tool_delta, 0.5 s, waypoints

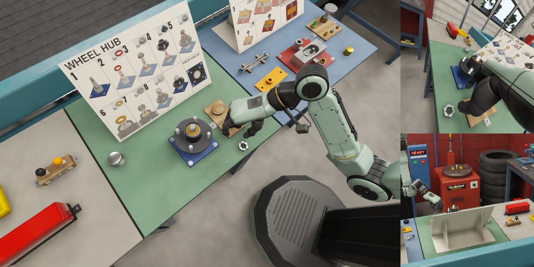R 128 628 270, -9 99 -12, -100 -8 6, 26, tips 20 25 149, 19 87 150, 8 52 90, -14 48 79. Camera 709, 1 92 39, 100 -1 0

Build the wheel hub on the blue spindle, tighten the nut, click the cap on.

R499469530510486479499t500501500i500500500m500500500r500500500
